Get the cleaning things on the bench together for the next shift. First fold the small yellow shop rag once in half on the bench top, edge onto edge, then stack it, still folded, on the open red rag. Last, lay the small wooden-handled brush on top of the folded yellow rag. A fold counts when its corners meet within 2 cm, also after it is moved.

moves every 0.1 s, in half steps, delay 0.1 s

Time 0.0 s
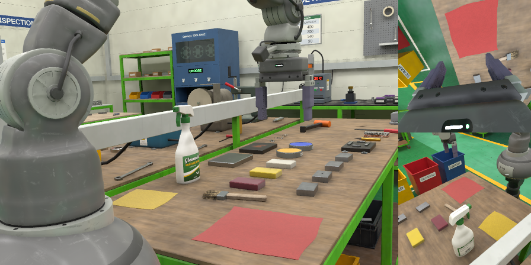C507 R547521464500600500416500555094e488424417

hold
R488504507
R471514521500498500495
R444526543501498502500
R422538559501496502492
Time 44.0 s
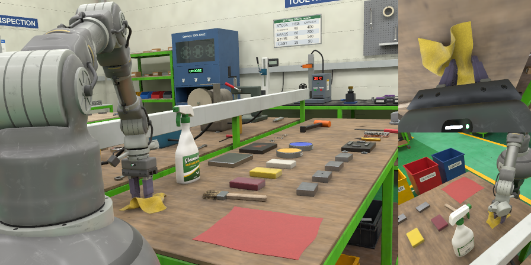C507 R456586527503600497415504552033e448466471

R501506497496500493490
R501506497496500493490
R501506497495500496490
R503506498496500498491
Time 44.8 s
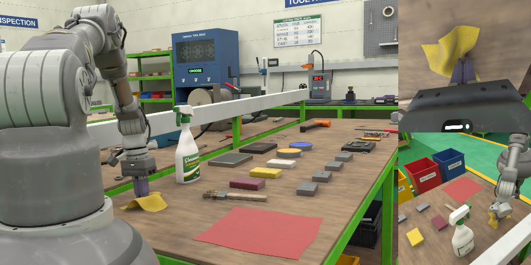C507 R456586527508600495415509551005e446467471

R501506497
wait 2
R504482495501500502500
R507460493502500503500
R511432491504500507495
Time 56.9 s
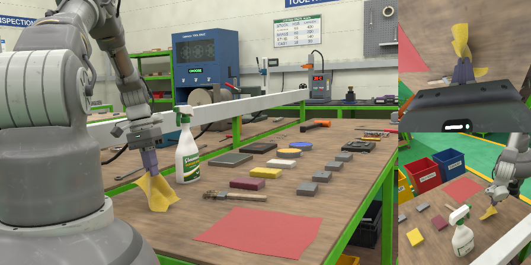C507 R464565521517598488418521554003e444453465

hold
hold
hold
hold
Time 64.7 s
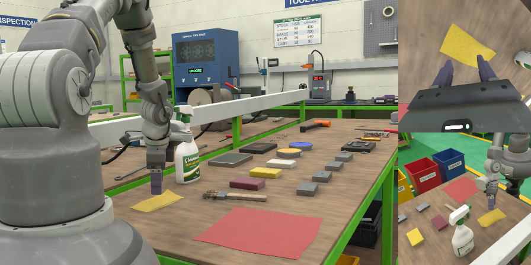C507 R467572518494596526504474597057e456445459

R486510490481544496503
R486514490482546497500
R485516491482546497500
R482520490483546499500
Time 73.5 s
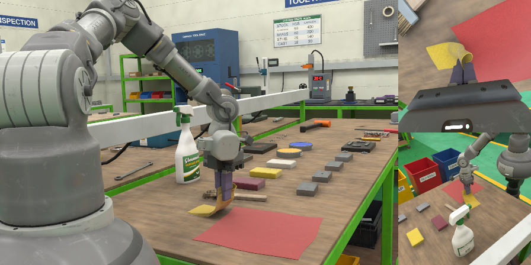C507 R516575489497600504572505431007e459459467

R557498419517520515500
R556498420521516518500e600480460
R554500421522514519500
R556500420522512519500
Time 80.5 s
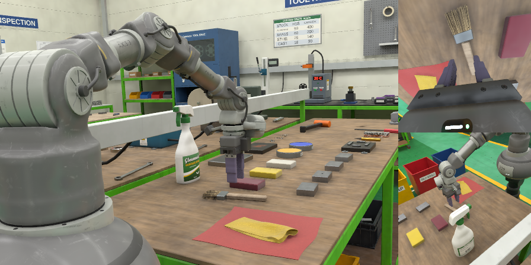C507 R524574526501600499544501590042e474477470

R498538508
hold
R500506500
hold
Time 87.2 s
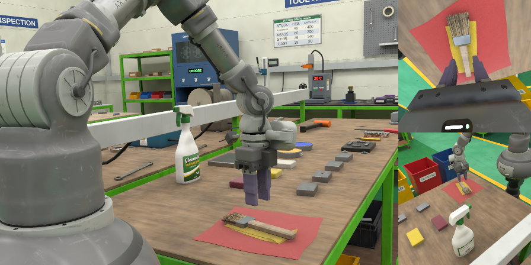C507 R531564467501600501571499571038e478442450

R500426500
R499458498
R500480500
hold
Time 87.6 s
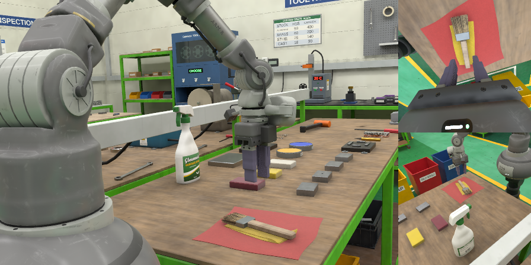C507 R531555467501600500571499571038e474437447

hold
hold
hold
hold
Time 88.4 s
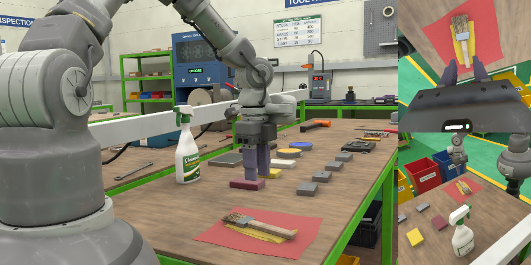C507 R531554466500600500571500571038e474437447

done
